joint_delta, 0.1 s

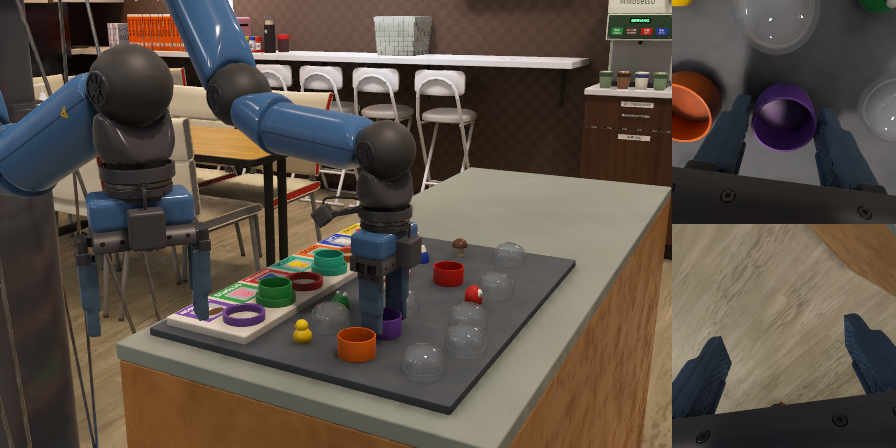R joints 5 16 99 0 -115 29, 515 -251 940, 0 0 -100, 56 83 0, 94. L joints -15 30 59 0 -88 15, 593 82 837, 0 0 -100, -1 100 0, 53. Torso joints 737. Base. Camera 1062 -729 1226, -54 80 -27, 83 56 -1

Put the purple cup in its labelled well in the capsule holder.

L500500501500499500497
